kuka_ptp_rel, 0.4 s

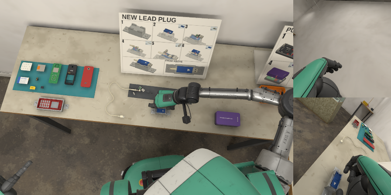R joints 113 40 -119 114 100 -31 -11, 419 -4 34, 0 0 -100, 22 97 0, 25, tips 16 19 106, 16 75 108, 6 43 74, -10 40 66, -21 39 60. L joints -39 12 74 121 143 -38 -6, 263 548 248, 88 -48 6, -43 -83 -35, 96, tips 15 12 123, 21 -106 124, 4 -106 125, -13 -107 122, -28 -104 102. Torso joints 238. Camera 166 113 1012, 30 -5 -95, -14 -99 1

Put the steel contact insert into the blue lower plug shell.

R: PTP_REL {A1 4.02, A2 -0.78, A3 -1.23, A4 1.75, A5 -5.37, A6 0.49, A7 13.02}
R: GRIP(12.3)
R: SET_thumb({thumb_x 0.7, thumb_y 9.5, thumb_z 0.3})
R: SET_index({index_x 1.0, index_y -6.5, index_z -0.1})
L: PTP_REL {A1 0.02, A2 0.04, A3 -0.02, A4 -0.08, A5 0.00, A6 -0.01, A7 -0.01}
